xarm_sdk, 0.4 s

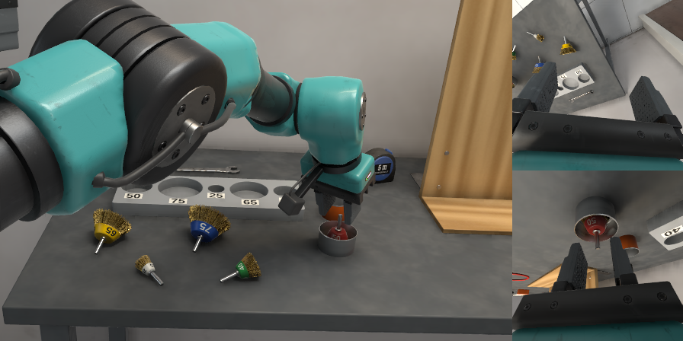R 914 -177 78, 38 2 -93, -3 100 0, 32. L 584 195 319, 0 0 -100, 0 100 0, 94. Camera 201 -496 485, 75 51 -42, 58 -81 7
right.set_servo_cartesian([914.2, -176.6, 78.0, 179.8, 22.2, -178.2])
right.set_gripper_position(293)
left.set_servo_cartesian([584.1, 194.9, 319.2, 180.0, 0.0, 180.0])
left.set_gripper_position(850)

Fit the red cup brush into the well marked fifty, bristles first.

right.set_servo_cartesian([924.3, -176.7, 54.1, 179.9, 22.3, -178.2])
left.set_servo_cartesian([584.3, 194.9, 319.1, 180.0, 0.0, 180.0])
